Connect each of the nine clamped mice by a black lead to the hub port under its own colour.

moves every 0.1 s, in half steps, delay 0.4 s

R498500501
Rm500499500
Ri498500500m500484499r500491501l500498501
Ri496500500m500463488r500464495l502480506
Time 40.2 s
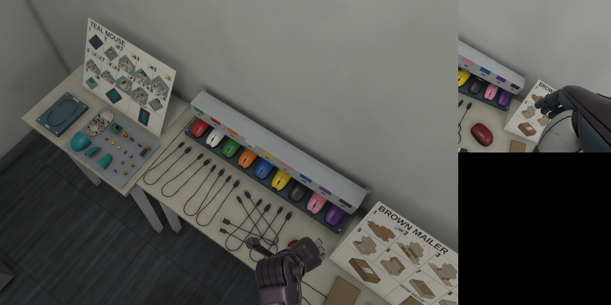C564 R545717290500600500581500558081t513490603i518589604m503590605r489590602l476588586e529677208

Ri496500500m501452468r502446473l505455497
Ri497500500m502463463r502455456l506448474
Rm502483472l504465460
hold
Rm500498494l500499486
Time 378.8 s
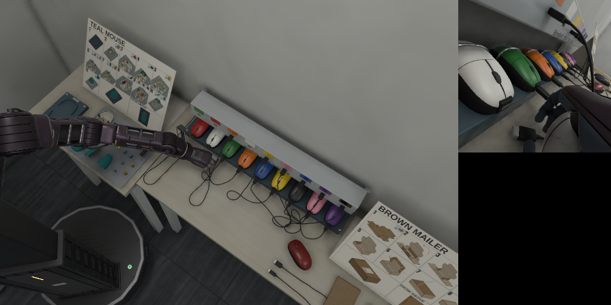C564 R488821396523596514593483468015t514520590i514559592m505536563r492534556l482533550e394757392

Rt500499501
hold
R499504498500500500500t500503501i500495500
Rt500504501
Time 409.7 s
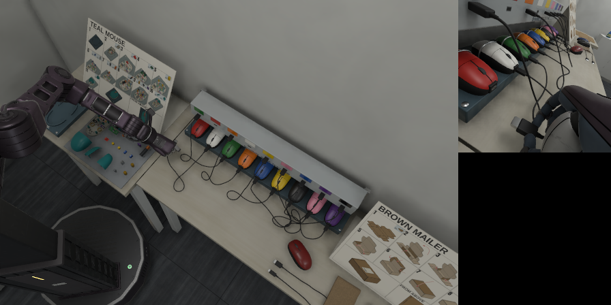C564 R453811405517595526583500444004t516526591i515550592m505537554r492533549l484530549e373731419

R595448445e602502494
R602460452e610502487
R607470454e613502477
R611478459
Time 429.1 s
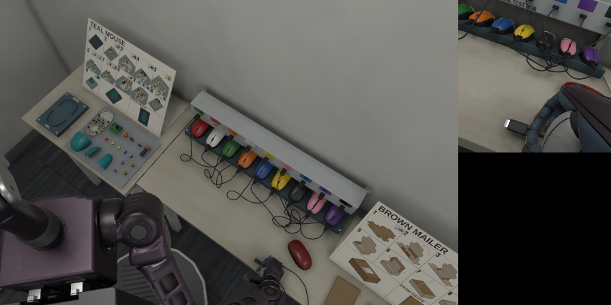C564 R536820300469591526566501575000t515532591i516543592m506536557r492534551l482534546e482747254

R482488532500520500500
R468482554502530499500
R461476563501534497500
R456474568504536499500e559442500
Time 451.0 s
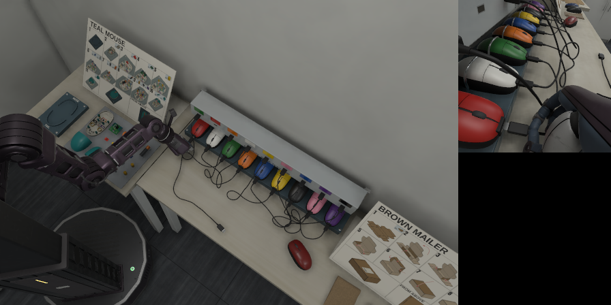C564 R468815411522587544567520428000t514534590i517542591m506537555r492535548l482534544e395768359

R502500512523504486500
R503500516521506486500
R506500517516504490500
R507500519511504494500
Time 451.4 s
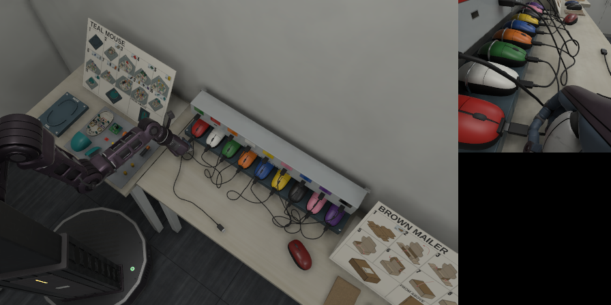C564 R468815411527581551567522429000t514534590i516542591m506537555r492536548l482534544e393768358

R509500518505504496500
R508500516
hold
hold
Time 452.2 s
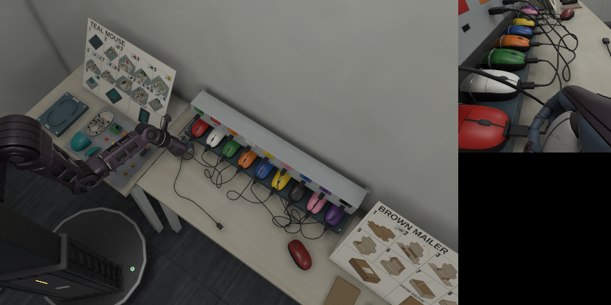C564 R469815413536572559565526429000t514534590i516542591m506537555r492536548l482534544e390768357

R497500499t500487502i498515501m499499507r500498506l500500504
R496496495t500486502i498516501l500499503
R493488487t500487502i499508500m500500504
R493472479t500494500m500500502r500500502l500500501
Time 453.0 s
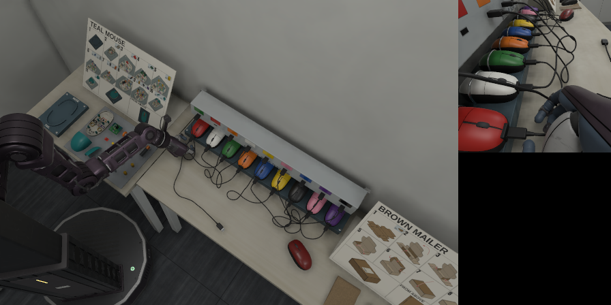C564 R469813412536572559565526429016t514519591i514558592m505536562r492534554l481533548e389769356

R450478401489550512500e441500500
R478488395486558514500e418496573
R503498393483566517500e429490631
R527510395481568517500e483482646
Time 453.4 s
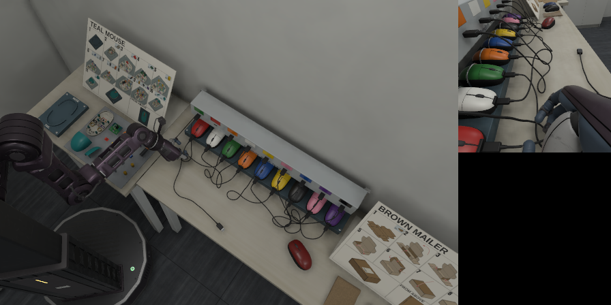C564 R463806401541575552556525421015t514520590i514558591m505536562r492534555l482533549e387769348

R543516392479572518500e534476639
R551516391479570518500e577472622
R551516391481570517500e605466599
R547518405484560516500e616464570
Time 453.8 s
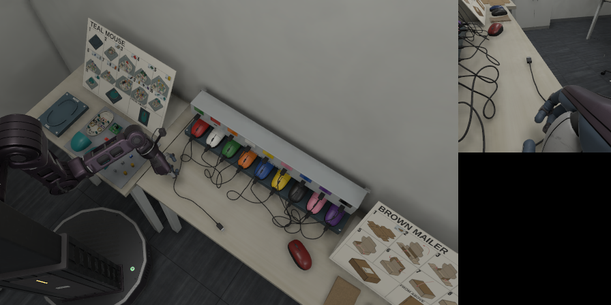C564 R461804381549583529520521404014t514520590i514558592m505536562r492534555l482533549e375768356

R548520420488552513500e619464543
R550524436489538510500e614466524
R550526449492528507500e606466507
R542524462495518504500e586470497
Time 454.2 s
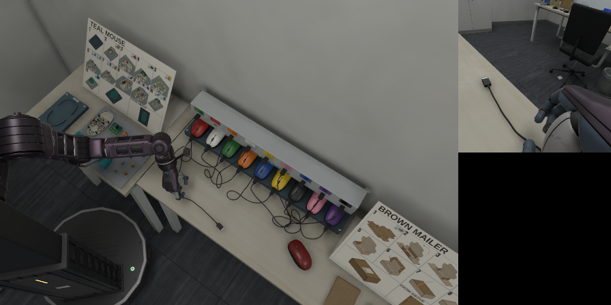C564 R470808359545589497476509403014t514520590i514558591m505536562r492534555l482533549e385764378

R532520472497512503500e567474491
R516512486498506501500e540484492
hold
hold
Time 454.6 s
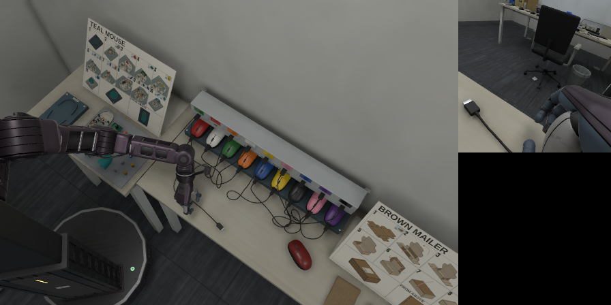C564 R479813347536591482453501412014t514520590i514558591m505536562r492534555l482533549e406758384

R498498501
hold
B497497500
B488489499
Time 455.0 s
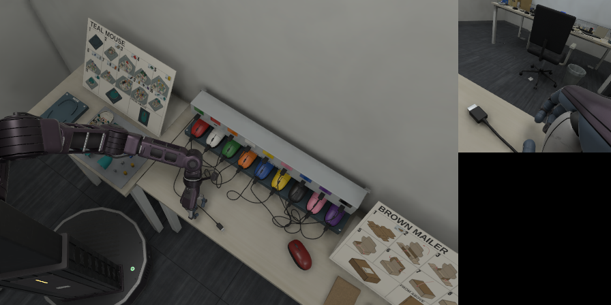C564 R483815344535591479450500414014t514520590i514558591m505536562r492534555l482533549e415754383

B477478498
B470470498
B471471498
B478479498
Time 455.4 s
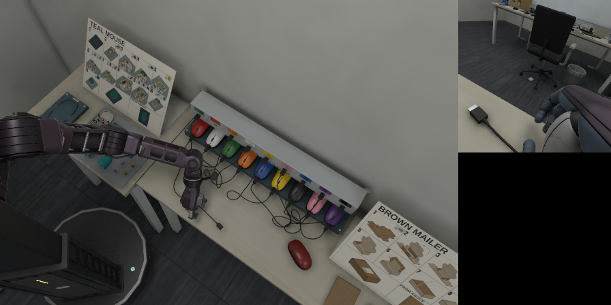C564 R483815344535591479450500414014t514520590i514558591m505536562r492534555l482533549e415754383

hold
hold
hold
hold
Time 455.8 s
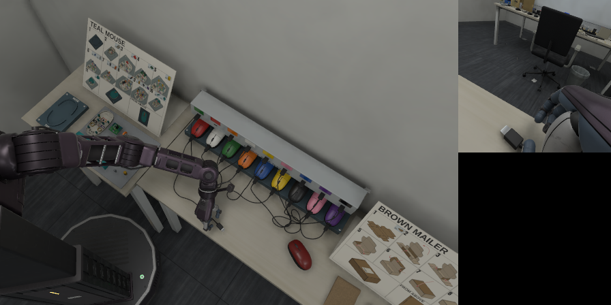C564 R498815333534592479449500414014t514520590i514558591m505536562r492534555l482533549e428754374

hold
hold
hold
hold
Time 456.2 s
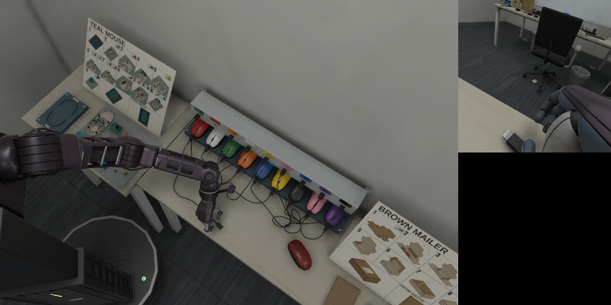C564 R496814334535591479449500414014t514520590i514558591m505536562r492534555l482533549e429754372

hold
hold
hold
R502512499e512494498
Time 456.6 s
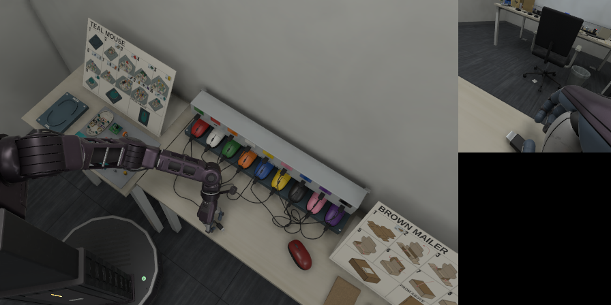C564 R498815333535591479449500414014t514520590i514558591m505536562r492534555l482533549e430754372

R504524501e523492494
R506534500e529492486
R508534499500502500500e527496476
R506530500e525498474
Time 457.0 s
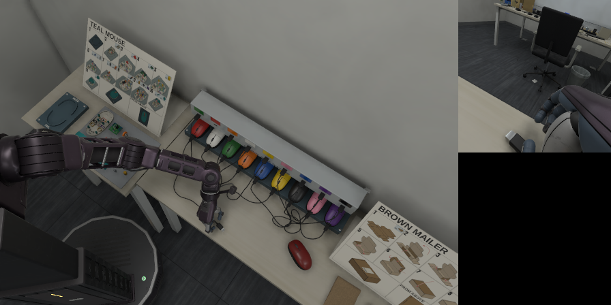C564 R498815333535591479449500414014t514520590i514558591m505536562r492534555l482533549e430754372

R502526499e519500476
R498516501e510498486
Re504498492
hold
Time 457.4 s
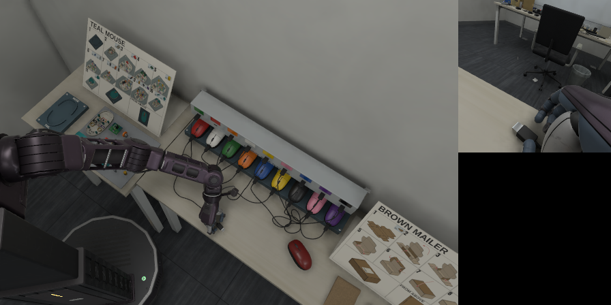C564 R499821333534591479449500414014t514520590i514558591m505536562r492534555l482533549e434753370

hold
Rt500504501i500496501
hold
Ri500495500
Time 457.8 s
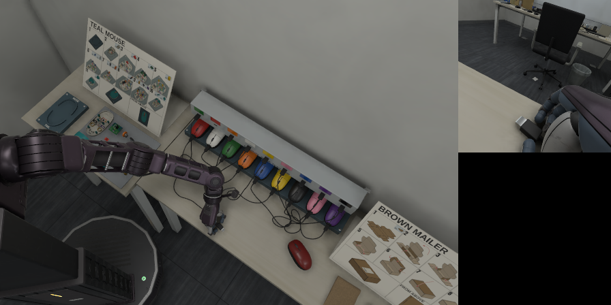C564 R499824333535591479448500414014t515520590i514558591m505536562r492534555l482533549e436753367

Rt499503500i500495500
Ri500495500
R497502499500500500500t499503500i500495500
Rt499499500i500499500
Rt500508496i502492495m500500499r500500499
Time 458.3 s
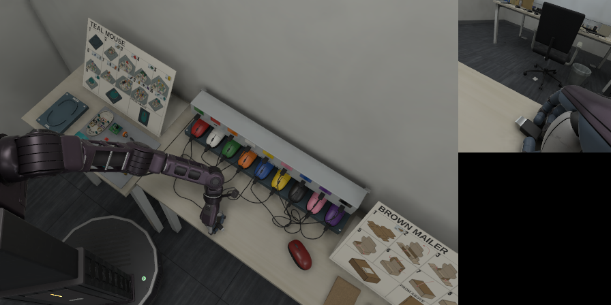C564 R499824333535591479448500414009t515523591i515554592m505536562r492534555l482533549e436753367

Rt502518491i504484489m500500497r500500497l500500498
Rt503524486i505479484
Rm500500497l501500498
Rt503524485i505478484m500500497r500500498l501501498
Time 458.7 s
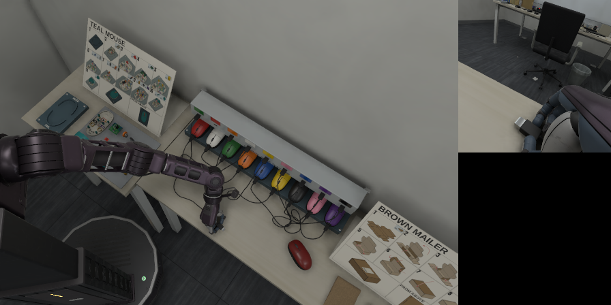C564 R500824333535591479448500414007t515524591i515551592m505536562r492534555l482533549e436753367

Rr500500498
Rm500500497r500500498l500500498
hold
Ri505477483m500500497r500500498l500500498
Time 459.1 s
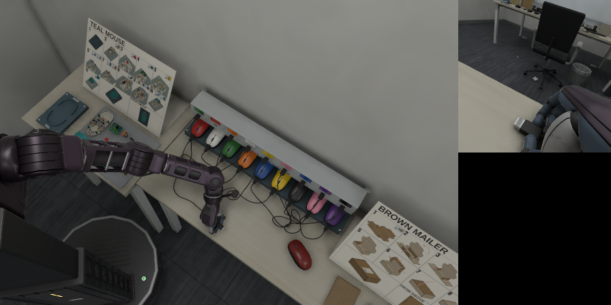C564 R500824333535591479448500414005t515526590i515550591m505536559r492534552l482533548e436753367

Rl502497503
Rl502497503
Rt503524484
Rl502498502
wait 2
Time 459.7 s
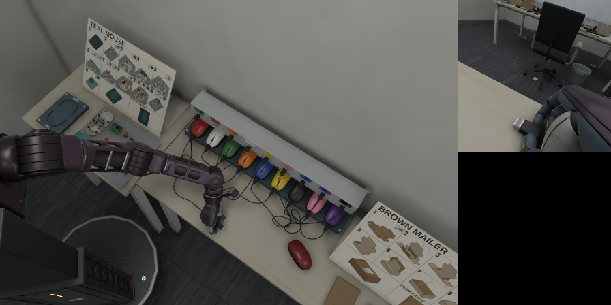C564 R499824333535591479448500414004t515526590i515550592m505536554r492534549l482533545e436753367

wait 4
R496488501500496500500
R495474504500492500500
R487454511500476500500
R478442522500460500500
R467430544500442500500
R462424560499434498500
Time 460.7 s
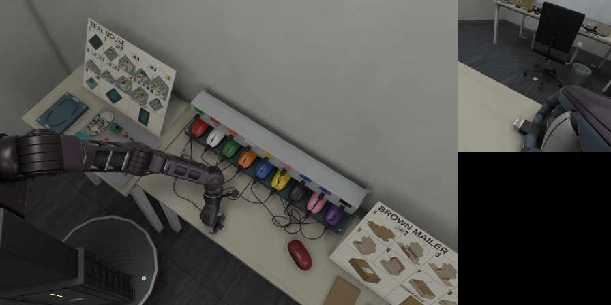C564 R499823333535591479449500414004t515526591i515550592m505536554r492534549l484529549e436753367

R456424575499428498500
R454430582499426498500
R454434586500426500500
R455438590500426500500e402484522
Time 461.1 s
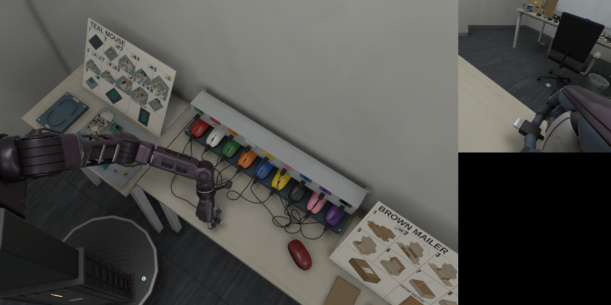C564 R496814337538592488469500405004t515526591i515550592m505536554r492534549l484529549e422755377

R462442596500428500500e419468535
R468448602500432500500e439454545
R479456609500436500500e458448549
R487464615502438499500e470446549
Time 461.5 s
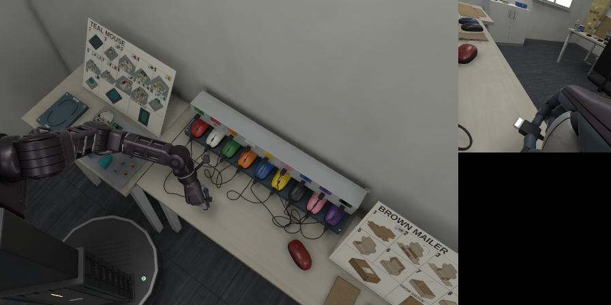C564 R488800352540591506515500401004t515526591i515550592m505536554r492534549l484529549e400754385

R494472616502442499500e484448546
R501478618499446498500e499448545
R514490614499462498500e522432556
R528502605e544424559
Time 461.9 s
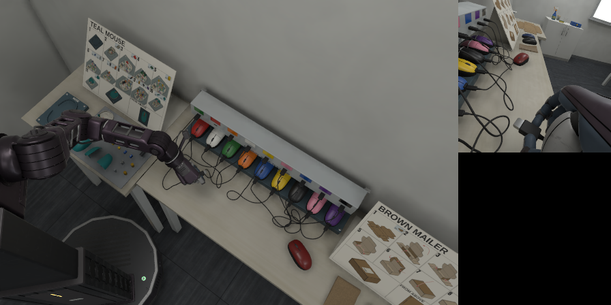C564 R482790372533592523556500417004t515526591i515550592m505536554r492534549l484529549e387747393

R533510582e549438544
R530510562e545462525
R523510543e536480513
R519508531e530486508
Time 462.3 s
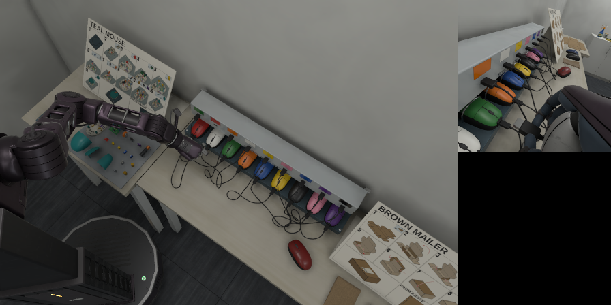C564 R482786394524591533581500441004t515526591i515550592m505536554r492534549l484529549e386736402

R510506518
R505500507
hold
hold
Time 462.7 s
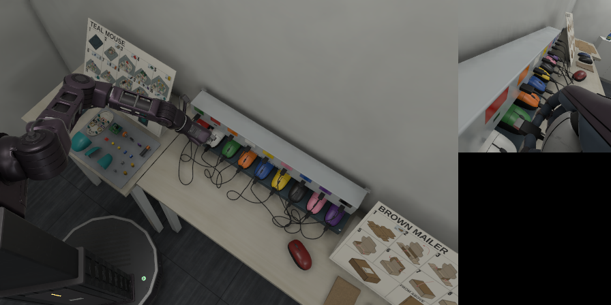C564 R488788407523591533582500442004t515526591i515550592m505536554r492534549l484529549e395727408

hold
hold
hold
R499500496
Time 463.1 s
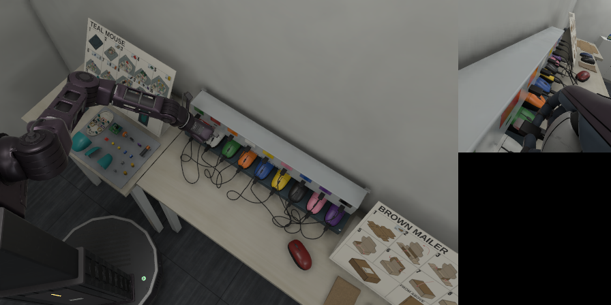C564 R490789410523591533582500442004t515526591i515550592m505536554r492534549l484529549e397726409

hold
hold
hold
hold
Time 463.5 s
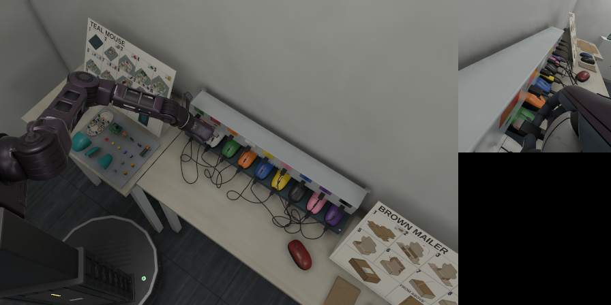C564 R490789410524591533582500442004t515526591i515550592m505536554r492534549l484529549e397726409

hold
R499500503497492499500
R500502506494486496500
R503502508496488495500
R502500506
R503498503
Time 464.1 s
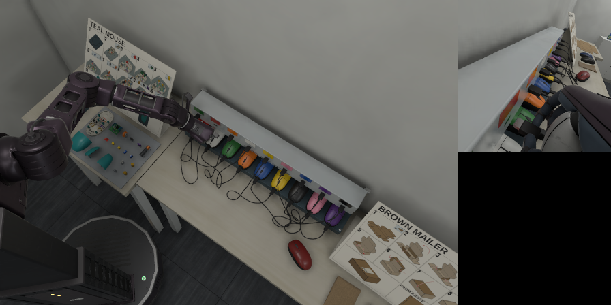C564 R490789410523591533582500442004t515526591i515550592m505536554r492534549l484529549e397726409

R503498503
R504498505
R502498506500502500500
R502498506500506500500
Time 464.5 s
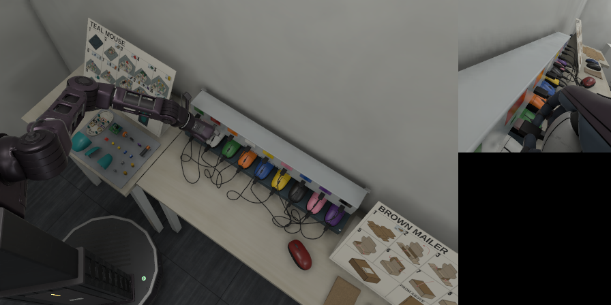C564 R491790411523592533585497448004t515526591i515550592m505536554r492534549l484529549e396729407

R503498508500510500500
R505498509500510500500e520468516
R506498511500508500500
R506498511500506500500
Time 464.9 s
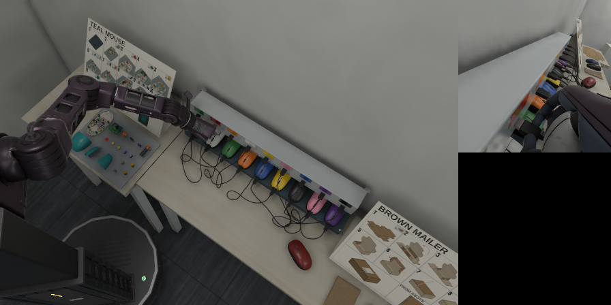C564 R491790412524592532585497447004t515526591i515550592m505536554r492534549l484529549e397728408

hold
hold
hold
hold
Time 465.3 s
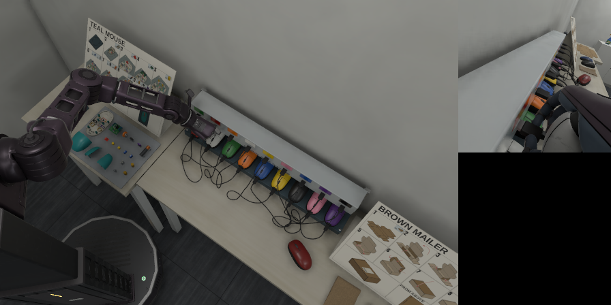C564 R492790413525592531582497442004t514526591i515550592m505536554r492534549l484529549e400723410

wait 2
R502498506502498499500
R505498507
hold
R505498509
